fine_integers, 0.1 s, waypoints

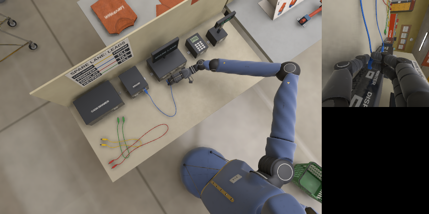R 876 -241 63, 30 90 -32, 10 30 95, 2, tips 0 -26 180, 15 -3 166, -15 0 169. Base. Camera 633 99 1339, 12 -12 -99, -69 -72 1
87564,-24079,6317,3863,23807,17083,236,0,-2628,18040,1517,-262,16597,-1517,-22,16860,0,0,0

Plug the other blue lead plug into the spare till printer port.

87624,-24136,6204,3922,23769,16994,0,0,-1084,17656,1517,-673,16362,-1517,-1518,15988,7,2,7
